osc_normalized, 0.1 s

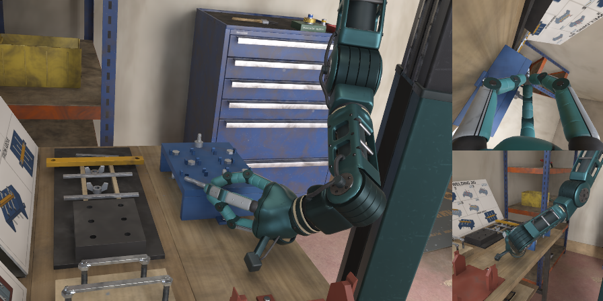R 277 307 69, 92 -40 -4, 6 3 100, 8, tips 0 -12 151, 10 6 151, -11 6 152. Base. Camera 213 987 442, 7 -91 -40, -98 -14 13

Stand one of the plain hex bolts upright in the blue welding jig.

[0.000, -0.002, 0.019, 0.000, 0.000, 0.000, 1.00, 0.000, 0.000, 0.000, -0.006, -0.003, -0.003, 0.000, 0.000, 0.000, 0.000, 0.000, 0.000]
